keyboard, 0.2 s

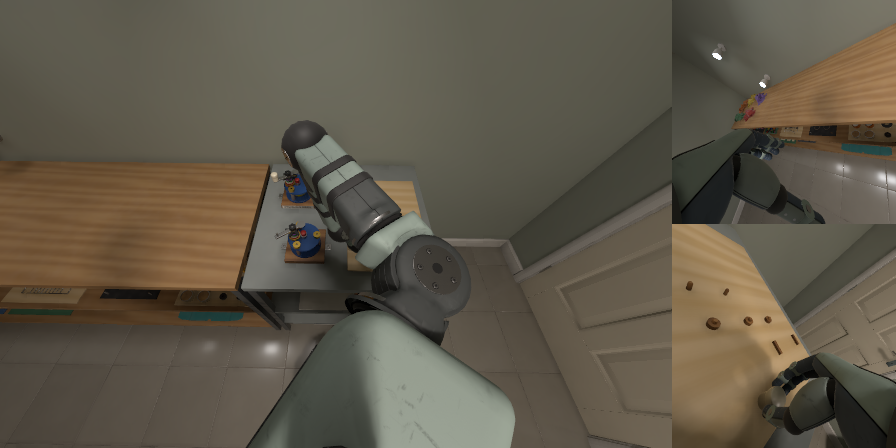R 155 697 346, 0 100 0, 97 0 24, 20, tips 12 22 104, 20 54 106, 5 55 105, -8 34 51. L -533 312 -29, 0 100 0, 81 0 -59, 81, tips 13 10 103, 18 -89 104, 3 -89 105, -11 -90 102. Base. Head -54 55. Camera 734, 0 82 57, 100 0 0

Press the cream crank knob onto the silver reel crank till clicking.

R> r5 x15 ring 0 0 -1
